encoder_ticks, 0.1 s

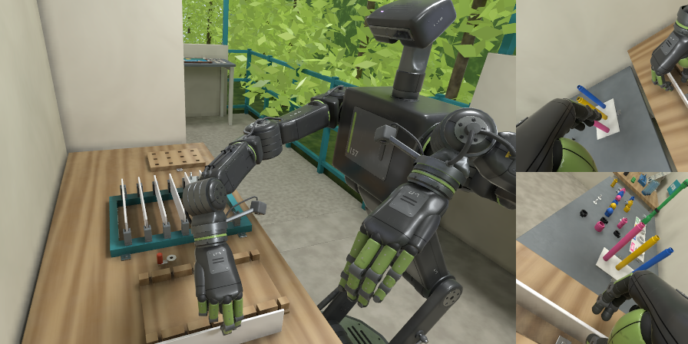R joints 80 -15 -84 35 103 -59 -47, 528 201 927, 0 1 -100, 2 100 1, 23, tips 15 28 124, 23 66 126, 6 66 126, -10 40 66, -21 39 60. L joints 106 89 -78 139 78 -92 62, 349 339 1106, 0 0 -100, -97 -25 0, 96, tips 15 12 123, 21 -106 124, 4 -106 125, -13 -107 122, -28 -104 102. Torso joints 435. Base. Camera 666 615 1434, -36 -83 -43, -93 37 7
2953,1877,1098,2448,3221,1377,1514,23,15,28,124,23,66,126,6,66,126,-10,40,66,-21,39,60,3252,3062,1163,3625,2938,1006,2748,96,15,12,123,21,-106,124,4,-106,125,-13,-107,122,-28,-104,102,435,0,0,2048

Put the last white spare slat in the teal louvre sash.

2939,1868,1101,2429,3219,1379,1492,23,15,27,124,23,66,126,6,66,125,-10,40,66,-21,39,60,3252,3061,1163,3625,2938,1006,2748,96,15,12,123,21,-106,124,4,-106,125,-13,-107,122,-28,-104,102,435,0,0,2048
